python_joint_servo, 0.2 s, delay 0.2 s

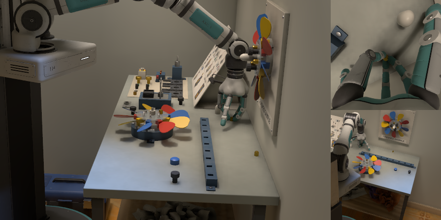R joints -32 65 62 0 54 11, 643 363 15, 0 0 -100, 93 36 0, 9, tips 0 -12 147, 107 -35 134, 7 10 147, -8 10 147, -108 -35 133. Torso joints 633. Camera 1183 -1358 614, -40 86 -31, 90 43 3
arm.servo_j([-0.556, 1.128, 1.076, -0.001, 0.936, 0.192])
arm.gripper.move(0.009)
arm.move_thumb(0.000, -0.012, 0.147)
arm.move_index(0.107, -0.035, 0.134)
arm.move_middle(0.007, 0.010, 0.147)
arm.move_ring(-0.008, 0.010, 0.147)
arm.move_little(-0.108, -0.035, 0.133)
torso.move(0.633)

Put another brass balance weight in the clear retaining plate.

arm.servo_j([-0.554, 1.087, 1.095, -0.001, 0.958, 0.191])
arm.gripper.move(0.000)
arm.move_thumb(0.000, 0.001, 0.140)
arm.move_index(0.099, -0.032, 0.140)
arm.move_middle(0.000, 0.000, 0.140)
arm.move_ring(-0.002, 0.002, 0.141)
arm.move_little(-0.098, -0.032, 0.140)
